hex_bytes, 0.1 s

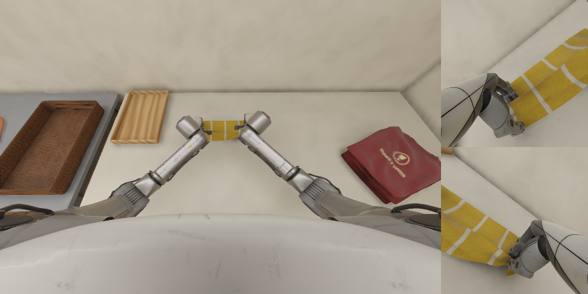R 140 704 506, 0 100 1, 2 -1 100, 0, tips 16 36 134, 23 49 134, 6 52 135, -11 51 131. L -113 720 495, 0 100 1, -3 1 -100, 48, tips 13 -18 134, 25 -83 135, 6 -83 136, -11 -83 132. Base. Head 0 60. Camera 740, 0 87 49, 100 0 0

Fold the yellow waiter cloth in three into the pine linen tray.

800800800800800800FFF80080080080080080080080080080080080080480180580080080089B800800800800800800800800800800800800800800800800800
